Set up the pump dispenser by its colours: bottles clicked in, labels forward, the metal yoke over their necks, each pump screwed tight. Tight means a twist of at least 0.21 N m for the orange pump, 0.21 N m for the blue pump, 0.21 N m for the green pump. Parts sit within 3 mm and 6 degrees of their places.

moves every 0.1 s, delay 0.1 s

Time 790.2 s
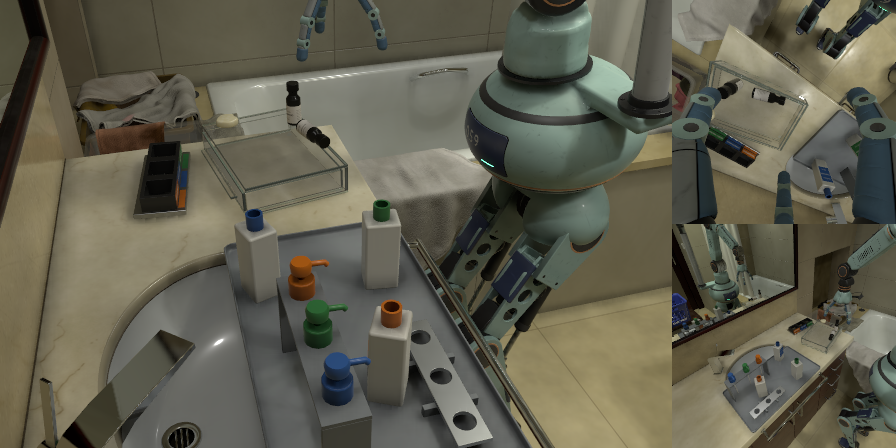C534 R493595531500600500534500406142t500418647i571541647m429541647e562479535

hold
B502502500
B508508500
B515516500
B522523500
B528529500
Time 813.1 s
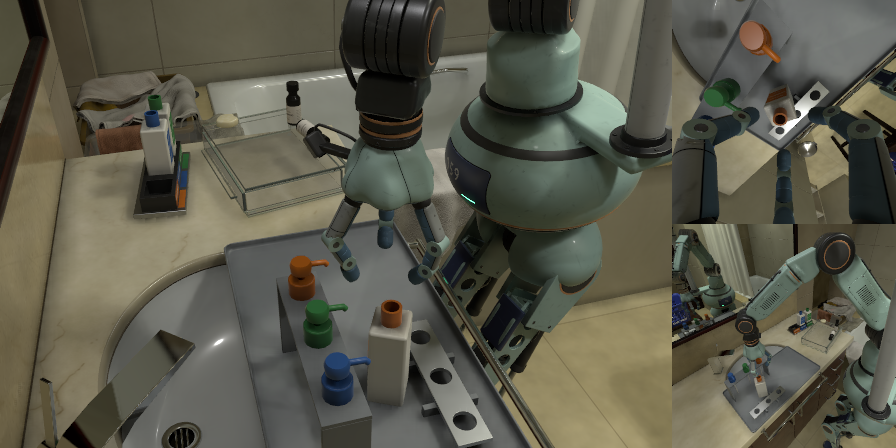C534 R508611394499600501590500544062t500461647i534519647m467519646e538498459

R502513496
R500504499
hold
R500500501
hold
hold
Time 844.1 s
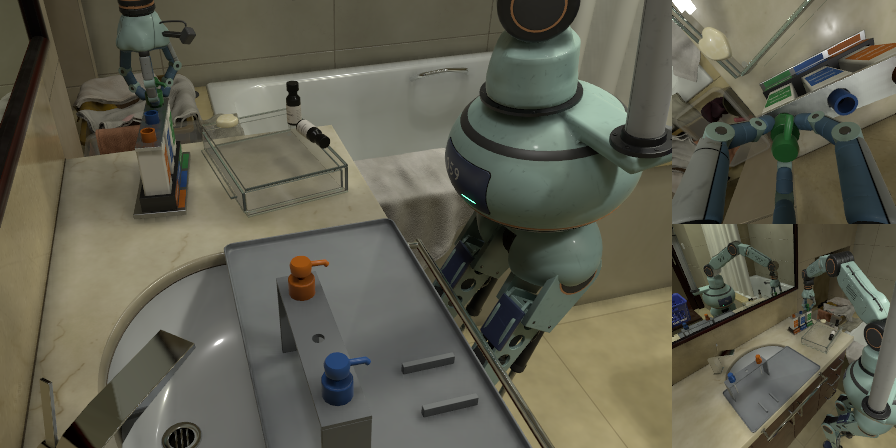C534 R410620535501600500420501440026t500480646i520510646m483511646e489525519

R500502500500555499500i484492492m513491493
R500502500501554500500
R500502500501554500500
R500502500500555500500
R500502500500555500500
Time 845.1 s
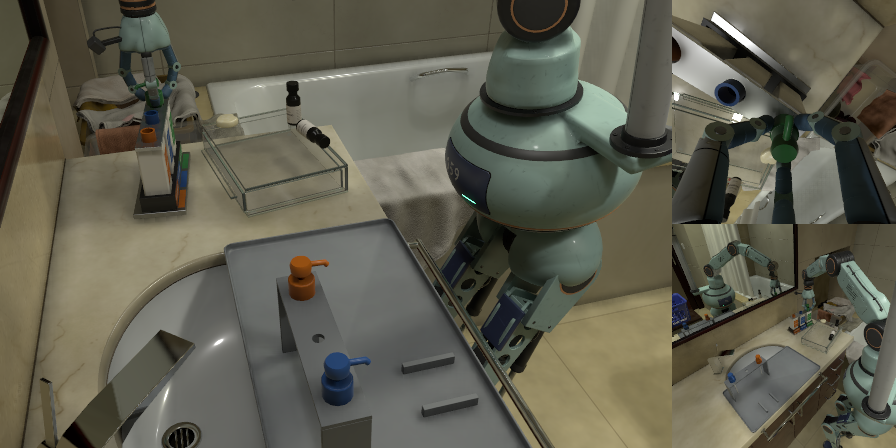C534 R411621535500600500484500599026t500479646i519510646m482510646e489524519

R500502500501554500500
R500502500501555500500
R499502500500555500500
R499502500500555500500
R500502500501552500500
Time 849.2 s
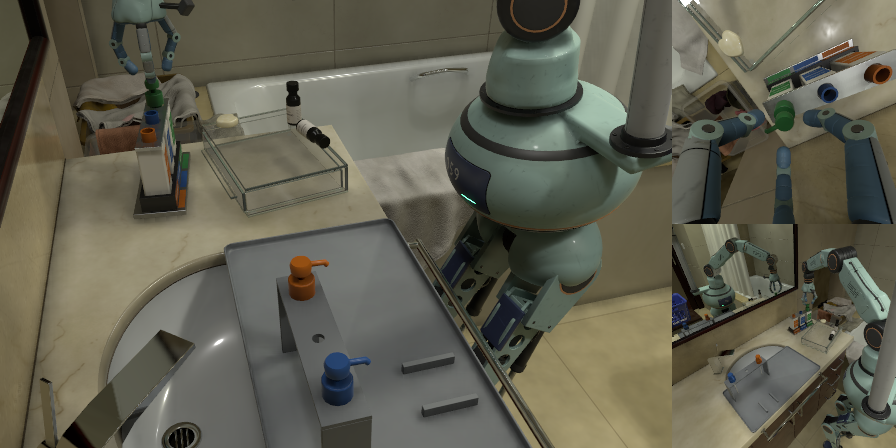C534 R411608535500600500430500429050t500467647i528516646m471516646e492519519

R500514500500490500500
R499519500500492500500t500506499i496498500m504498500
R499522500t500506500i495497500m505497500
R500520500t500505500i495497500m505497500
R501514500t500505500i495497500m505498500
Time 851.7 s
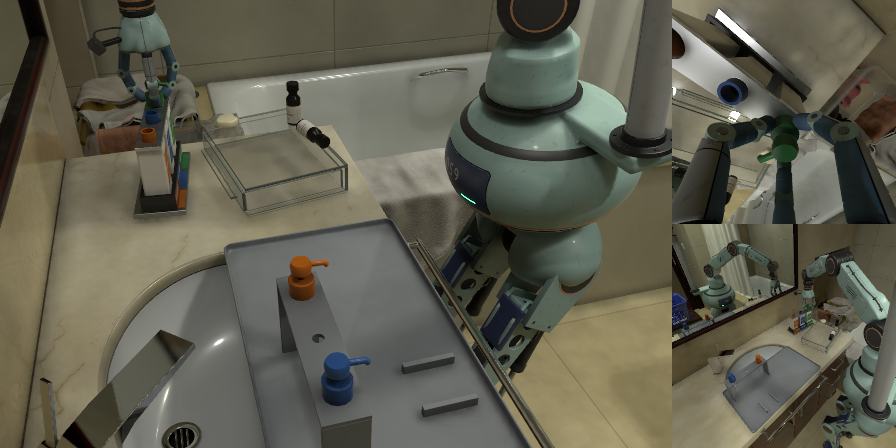C534 R411621535500600500479500598025t500481646i519509646m482511646e489524519

R501500501501553500500i472490484m524483484
R501500501500553500500
R501500501500553500500
R502500501501553500500
R502500501501554500500
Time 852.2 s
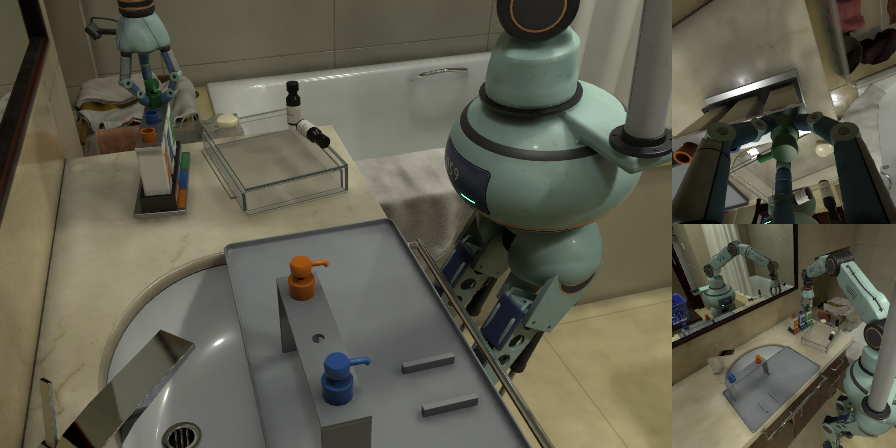C534 R410621535500600500571500570025t500481646i518509646m481510646e489525519

R502500501500550500500
R502500500500544500500
R502499500500533499500
R502499500500518499500i473491485
hold
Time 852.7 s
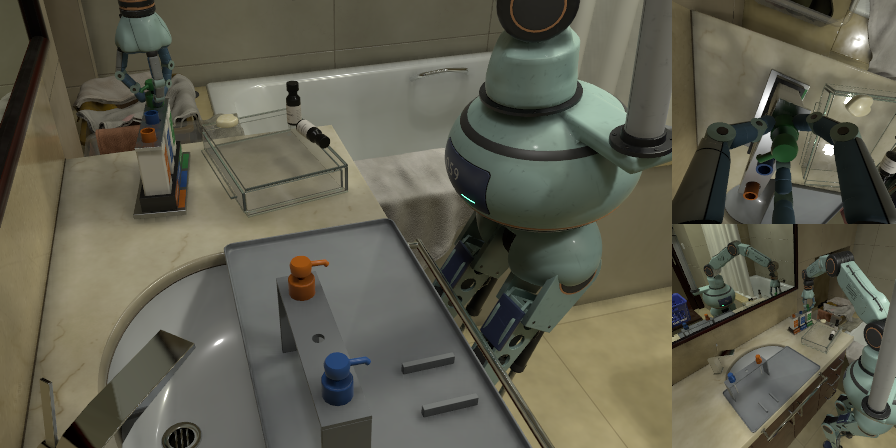C534 R410621535500600500600500500025t500481646i518509646m481510646e489524519

hold
Rt500515493i480492490m520488489
R502497499t500505498i493497497m507496497
R502492499t500499500i501500500m499501500
R501487500500498500500t500497500i502502500m497502500
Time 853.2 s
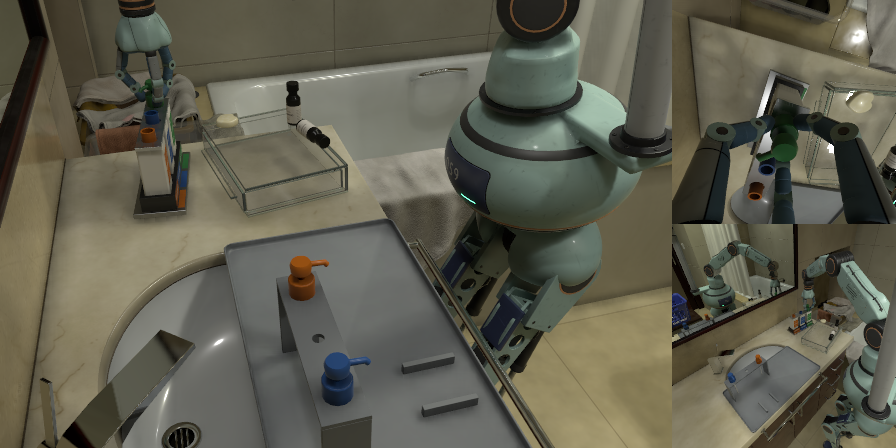C534 R410620535500600500600500498027t500479646i519510646m480510647e489524519

R501479500500492501500t500496499i503502499m496502499
R501477500500483501500t500489500i509506500m491506500
R500481500500468500500m493505500
R500486500500456500500
R500493500500450500500m499502500
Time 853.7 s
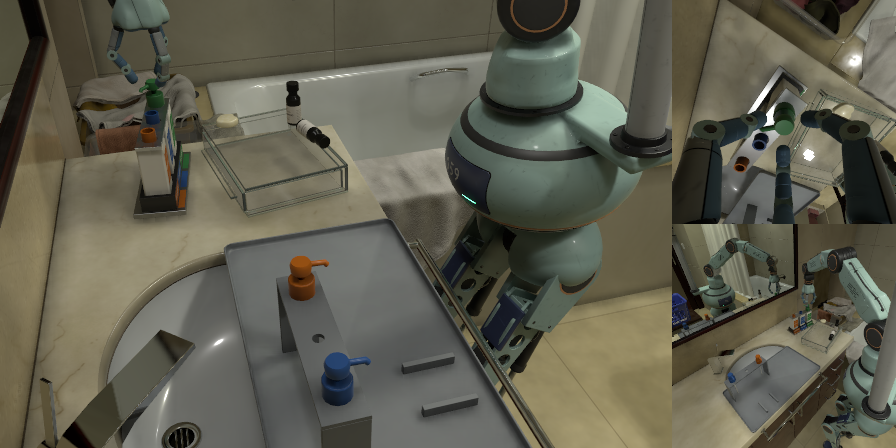C534 R411610535499600500594501534047t500469646i527515647m472515647e492520519

R500497500500447500500
R500499500500446500500
R500500500500446500500
R500500500500446500500
R500500500500446500500
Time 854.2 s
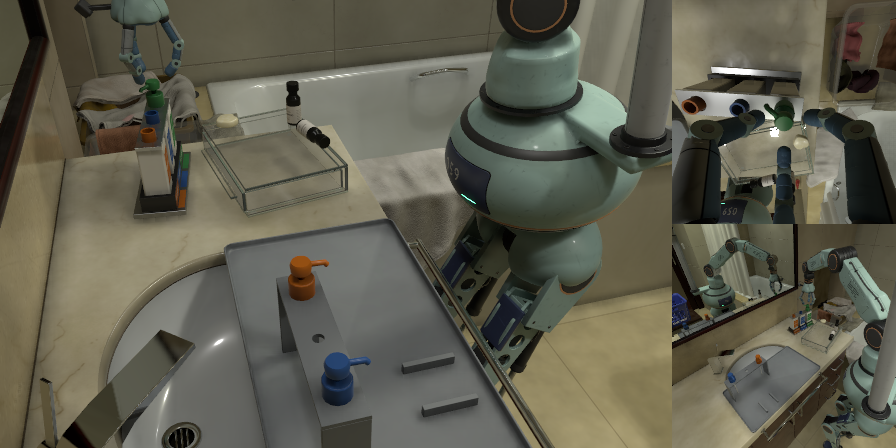C534 R411609535500600500521501598050t500467646i529516647m471517647e492519519

R500500500500447500500
R500500500500446500500
R500500500500445500500
R500500500500445500500
R500500500500446500500
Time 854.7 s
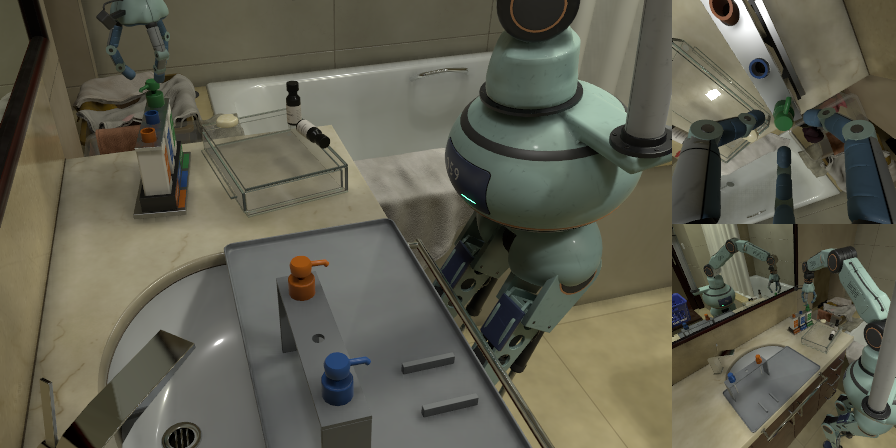C534 R411609535500600500427500569050t500467646i529516647m472517647e492520519

R500500500500446500500
R500500500500445500500
R500500500500446500500
R500501500500446500500
R500501500500446500500
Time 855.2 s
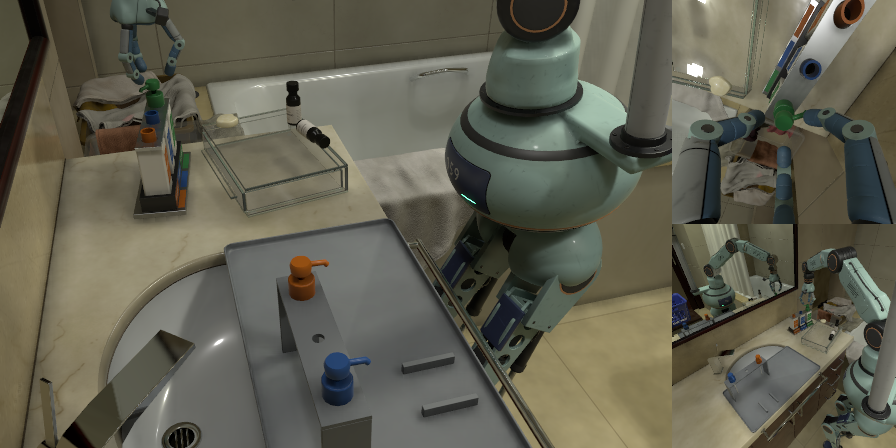C534 R411609535500600500403500474050t500467646i529516647m472517647e492520519

R500500500500446500500
R500500500500447500500
R500500500500456500500
R500500500500467500500
R500500500500482500500
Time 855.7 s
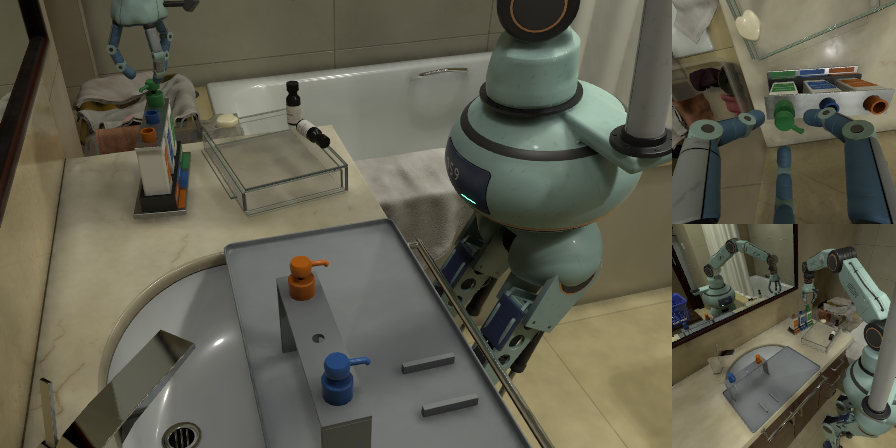C534 R411609535500600500463500407050t500467646i529516647m472517647e492520519

hold
hold
R500506500500495500500t500505500i495498500m504497500
R500513499500490500500
R500519499500492500500i495498500m504497500
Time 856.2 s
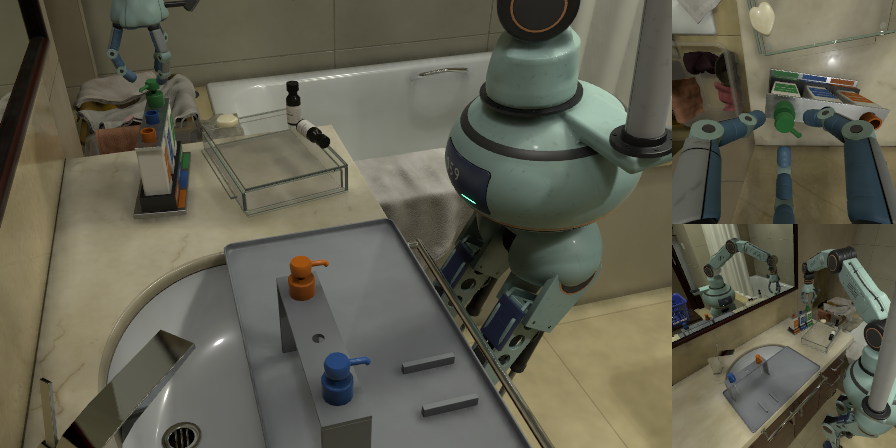C534 R411611535501600500478500403046t500470646i527516647m473516647e491520519

R500522500t500505500i496497500m504498500
R500519500t500505500i496497500m504498500
R500514500i496497500m504498500
R500508500t500505500i495497500m504498500
Rt500505500i495497500m504498500
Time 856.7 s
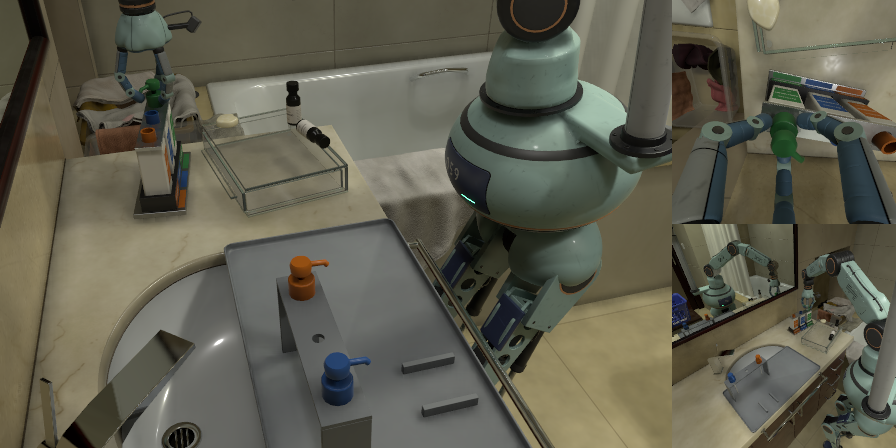C534 R411621535501600500482500402031t500477647i520512647m479512647e489524519

Rt500499500i495497500m504498500
Rt500499500i500500499m502499500
Rt500509496i489494494m510494495
R500500500500502500500t500518493i480488488m520489489
R500500500500513500500t500520491i476486486m523487486
R500500500500527500500t500515494i481489490m518490490
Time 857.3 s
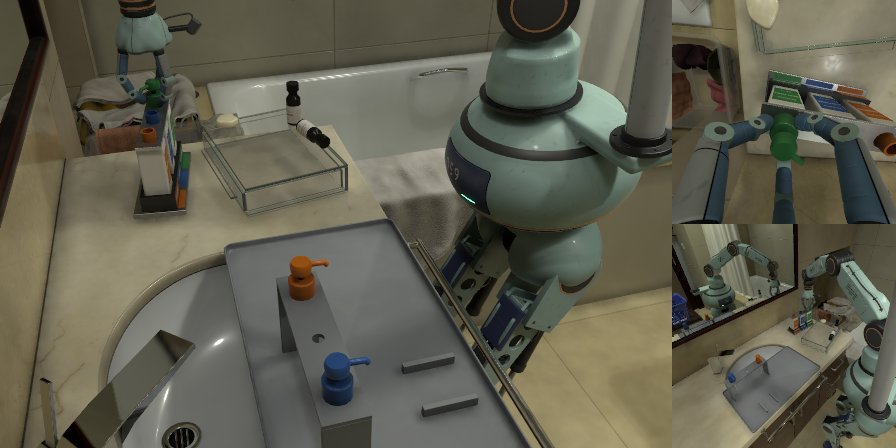C534 R411621535501600500481500402026t500479646i518510646m482510646e489524519

R500499500501542500500t500515493i480490490m517489490
R500499500501552500500
R500500500500556500500i479489488m518488489
R500500500500557501500t500518491i476488486m521487487
R500499500500557501500t500520490i474486484m523486485
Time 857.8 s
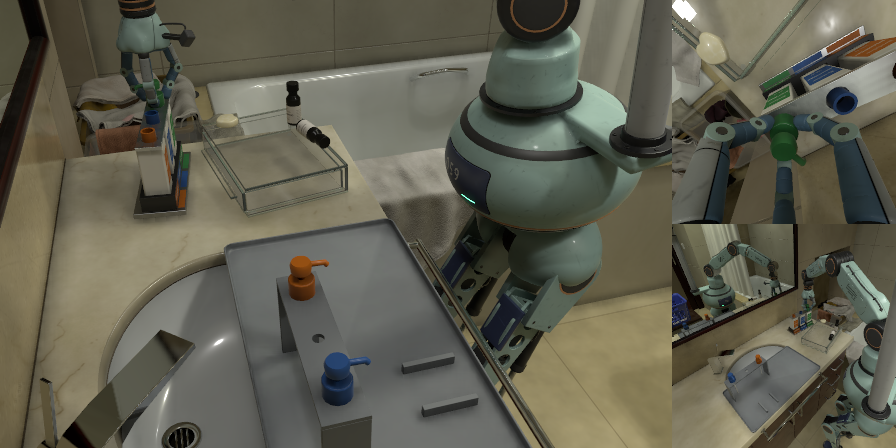C534 R411621535501600501417501445025t500480646i518510646m482511646e489525519

R500499500500556500500t500521489i473486483m524485484
R500499500500557500500
R500499500500558500500
R500499500501557500500
R500499500501557500500
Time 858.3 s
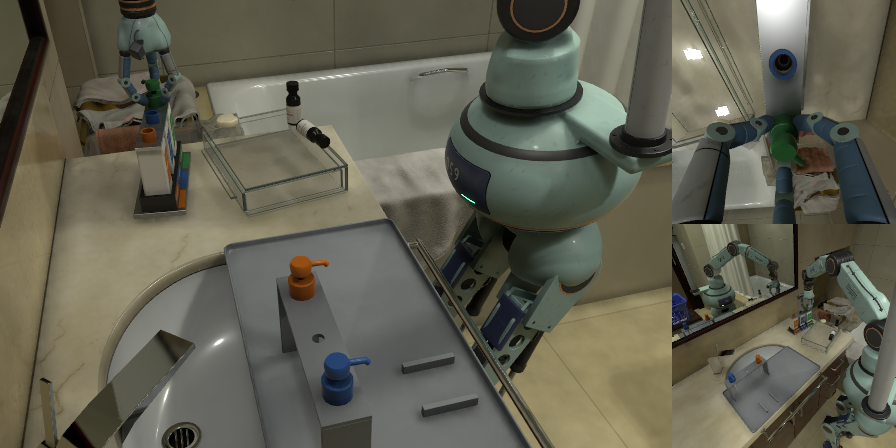C534 R411621535501600500412500548025t500480646i518510646m483511646e489524519

R500499500500557500500
R500499500500557501500
R500499500501556500500
R500499500501557500500
R500499500500557500500
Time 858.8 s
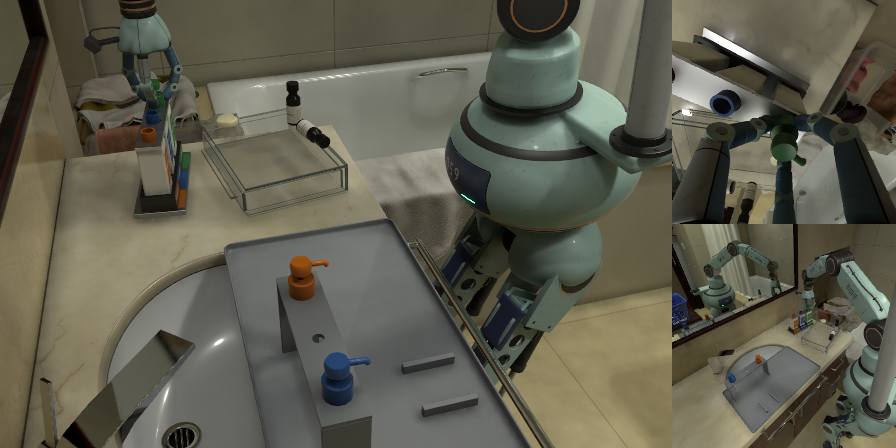C534 R411621535501600500501500600025t500480646i518510646m482511646e489525519

R500499500500556500500
R500499500501547500500
R500499500501536500500
R500499500500527500500t500515493i480490489m518489490
R500499500500519500500i478491489m518488489
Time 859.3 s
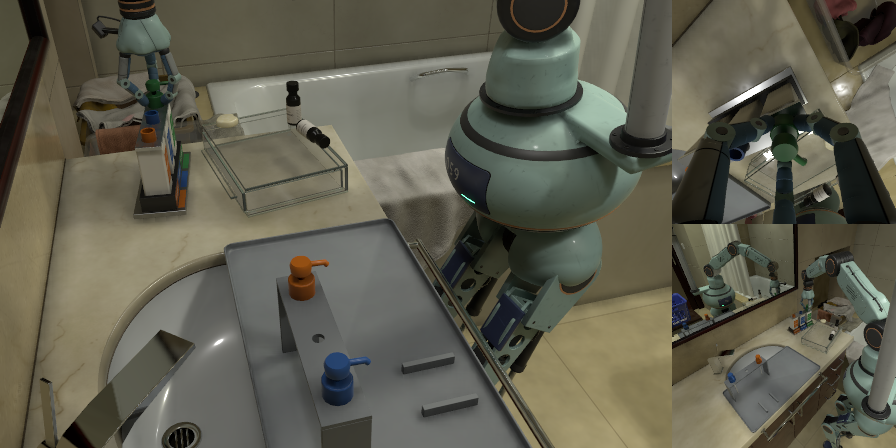C534 R411621535501600501580499560024t500480646i518510646m483511646e489525519

R500499500500513500500t500517492i475490487m520485488
R500499500500510500500t500519490i472489484m522483485
R500499501500508500500t500520489i470489482m522482484
R500499501500506500500
R500499501500505500500t500520490i470490483m521481485
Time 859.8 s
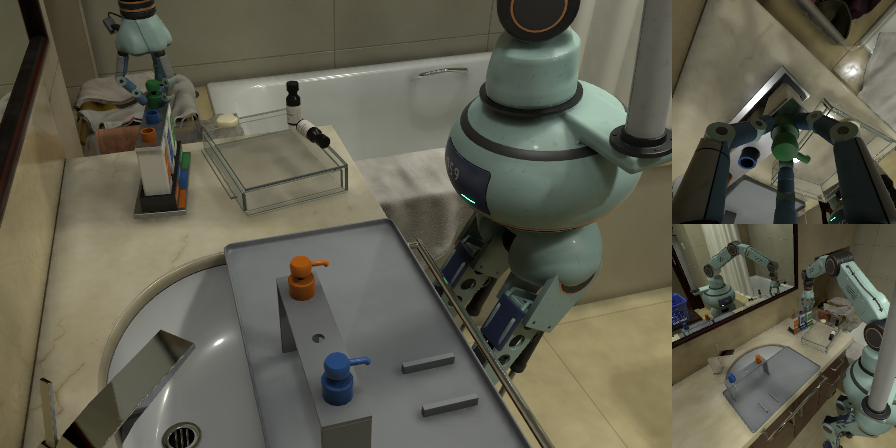C534 R411621535501600500593499538025t500480646i519509646m484513646e489525519

R500499501500505500500
R500499501500506500500
R500499501500505500500i470491483m521480484
R500499501500505500500
R500499501500506500500i469492483m520479485
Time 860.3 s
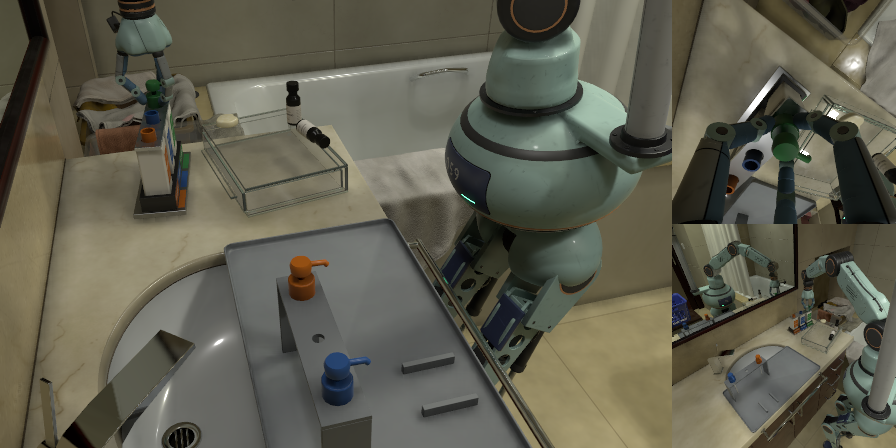C534 R411621535501600501595499530024t500481646i519508646m485513646e489525519

R500499501500506500500
R500499501500505500500i468493483
Rt501520490m519478485
R501499501500502500500
Rt501520490i468494482m519477484
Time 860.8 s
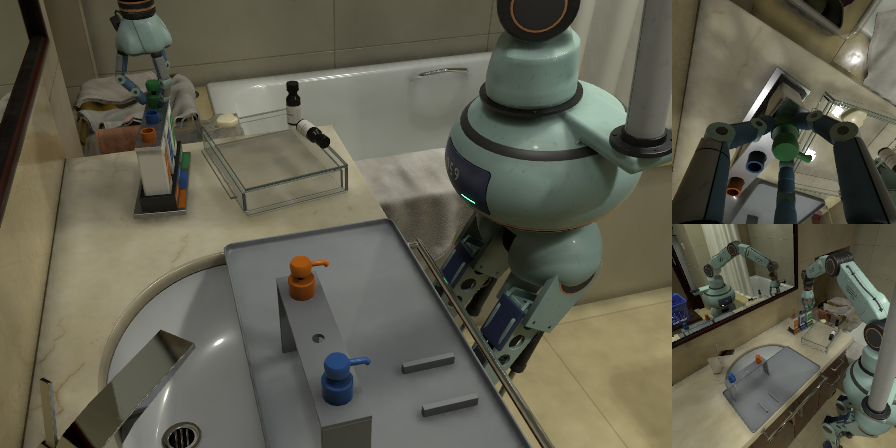C534 R411621535501600501597499523024t500481646i519508646m485513646e489525519

hold
R500499501t501515493i475492487m517485489
R500499500500501500500t500505498i491498497m505494497
R500499500500500500500t500499500i501500500m499500500
Rt500497500i502502500m497501500
Rt500495500i503503500m495502500
Rt500492500i505506500m492501500
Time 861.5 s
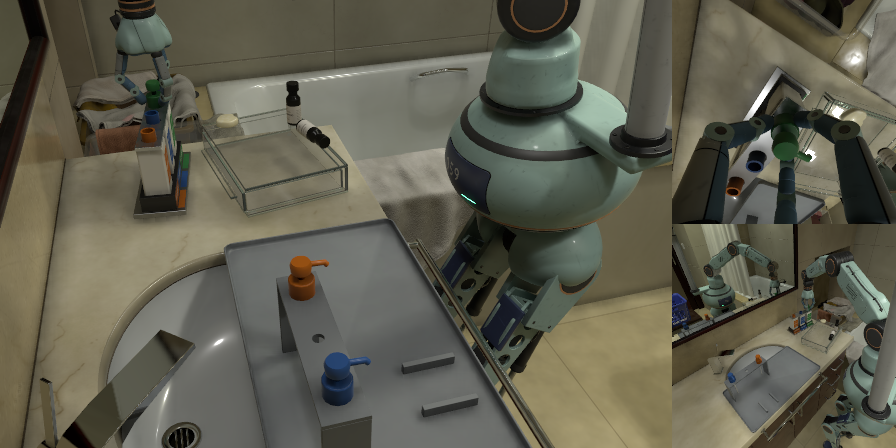C534 R411621535501600501597499523029t500478646i522509647m483515646e489525519

Rt500494500i504505500m492500500
Ri502503500m495500500
R501494499t500490501i508506500m490504501
R501481497500499500500t500485501i512508500m487507501
R505469489500495500500m488506500
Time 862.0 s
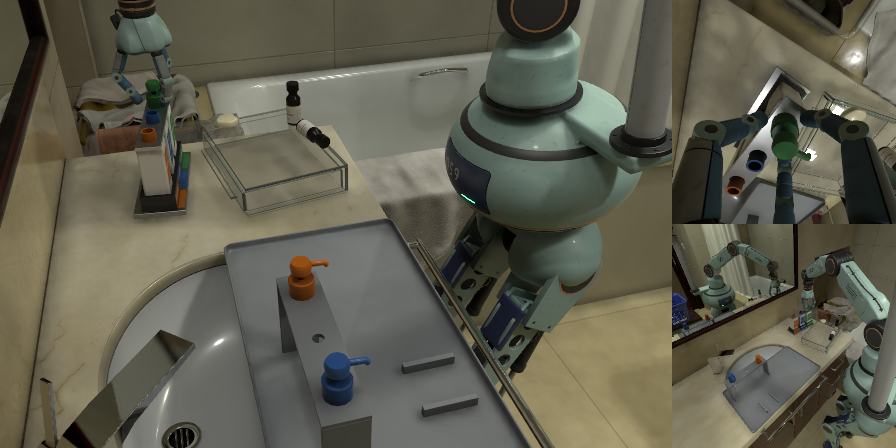C534 R411620535501600501597499523045t500470646i527515647m474516646e489524519

R512461476500490500500
R518462463500483500500
R522472454500476500500
R524482449500468500500
R526488446500460499500
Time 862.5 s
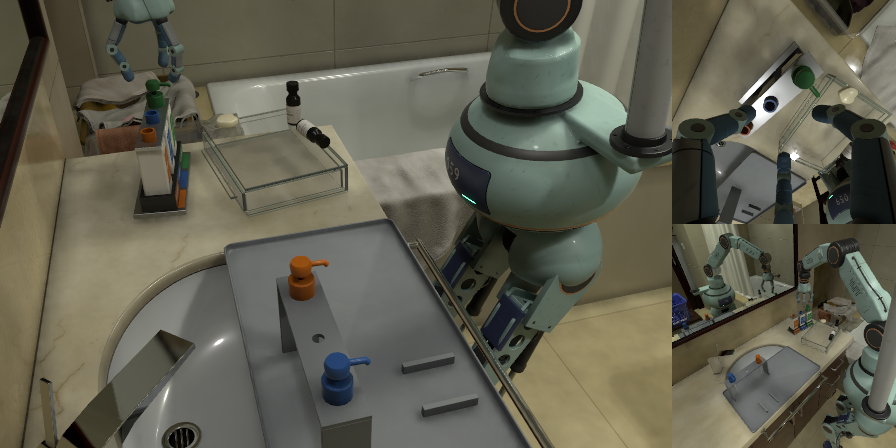C534 R418602519500600501588500547071t500456647i538522647m462522646e499509511

R526492445500456499500
R526496445499454499500
R526499445499453499500
R527501444500452499500
R527502444500452500500
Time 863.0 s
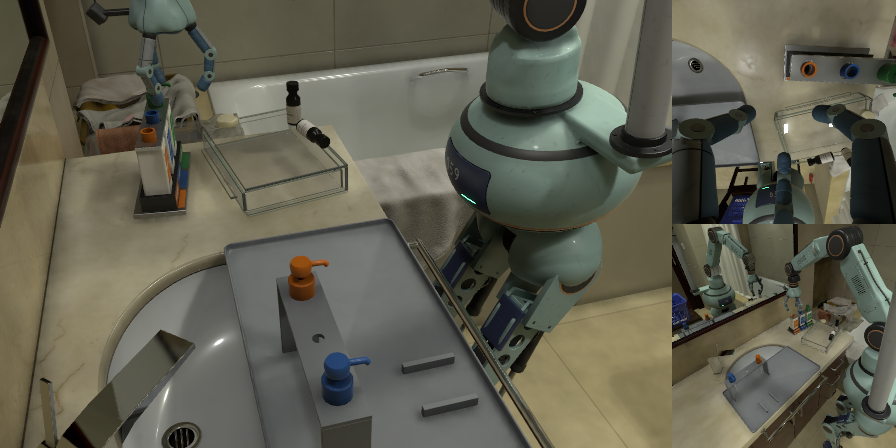C534 R433598489500600501525499597071t500456647i538522647m462522646e511498498

R527503444499452500500
R526504444499452499500
R526504445499453499500
R526504444499452499500
R527503444500451499500
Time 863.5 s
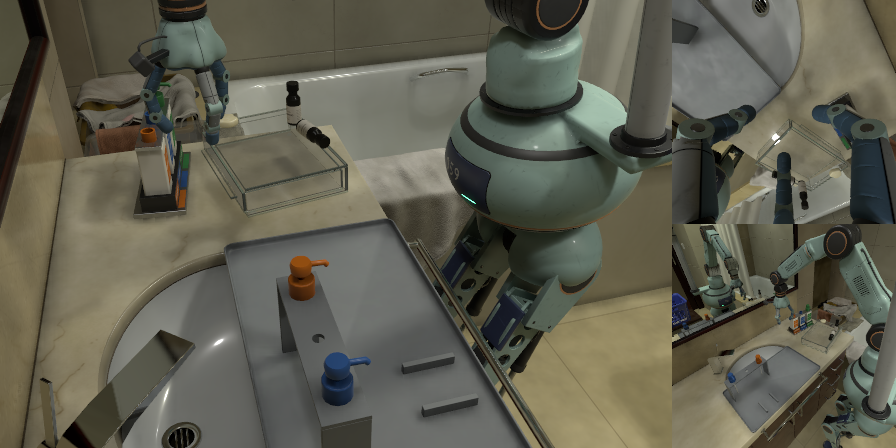C534 R448600459499600501438499579071t500456647i538522647m462522646e518495487

R526503445500452500500
R526504444499452500500
R526504444499453499500
R527503444500452499500
R527504444500452499500
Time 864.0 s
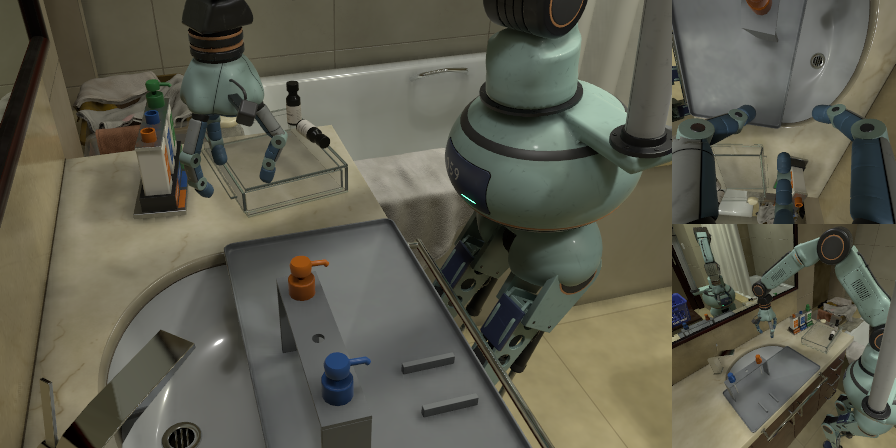C534 R464602425499600501401500489071t500456647i538522647m462522646e523498472

R527504444499452499500
R526504444499453500500
R526504444499454500500
R526505445499459500500
R527505444499464500500
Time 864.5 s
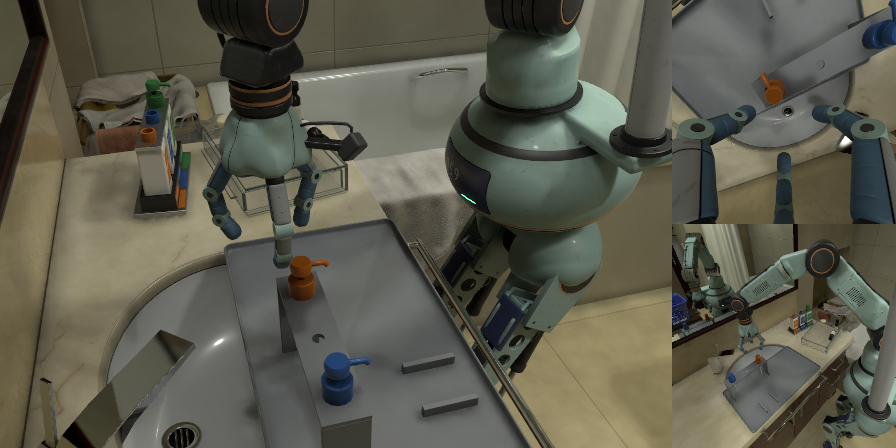C534 R478604397500600501439500421071t500456647i538522647m462522646e526504459

R526506447500473500500
R525507448500481500500
R521508456499488499500
R515508468
R509506481499498500500
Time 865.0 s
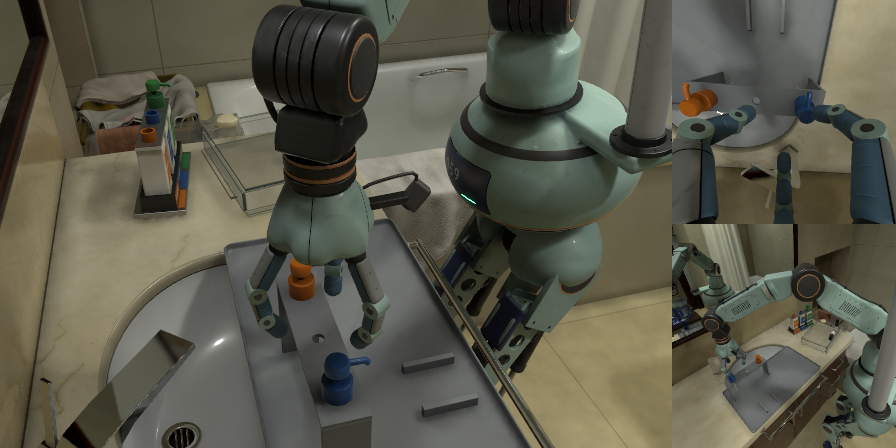C534 R492608369500600501482501402071t500456647i538522647m462522646e530518442

R504503492
hold
hold
hold
hold
